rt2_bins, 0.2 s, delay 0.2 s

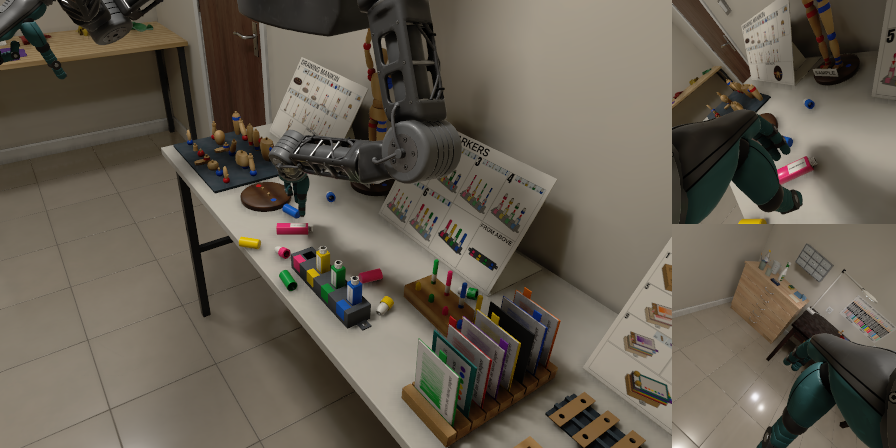R 511 -141 1302, 0 0 -100, 100 0 0, 96, tips 15 -12 123, 23 106 124, 6 106 125, -10 40 66. L 26 8 922, -4 2 -100, 59 81 -1, 49, tips 15 -15 125, 24 -79 126, 6 -79 125, -10 -40 66. Base. Camera 727 874 1585, -58 -61 -54, -73 68 1

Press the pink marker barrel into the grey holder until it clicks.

0 128 128 128 128 128 128 0 128 128 128 128 128 128 128 128 128 128 128 128 120 120 107 116 114 121 125 128 128 128 128 128 128 128 128 128 128 128 128 128 128 128
